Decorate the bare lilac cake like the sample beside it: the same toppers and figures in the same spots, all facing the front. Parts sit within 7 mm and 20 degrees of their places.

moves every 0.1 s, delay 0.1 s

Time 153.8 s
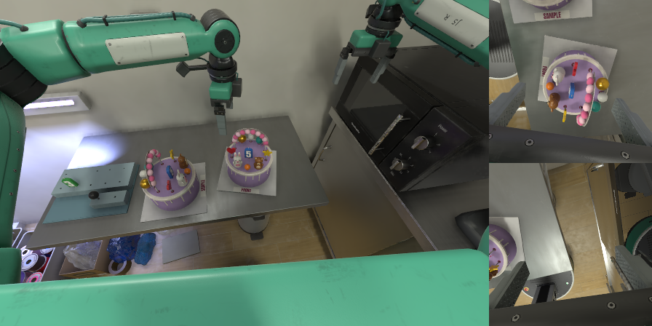C552 R586575389500600500600500507110e633540311 L489590360500600500511500599110e403534323

hold
hold
hold
hold
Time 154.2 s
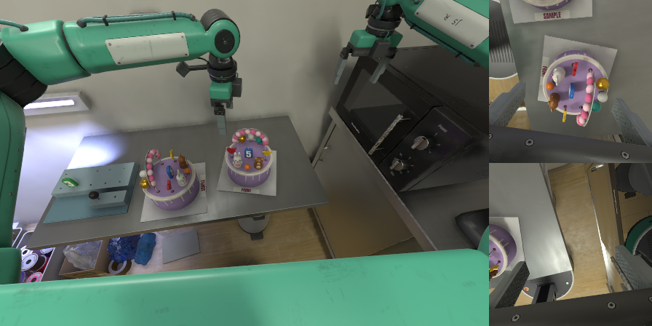C552 R586575389500600500600500507110e633540311 L489590360500600500511500599110e403534323

done
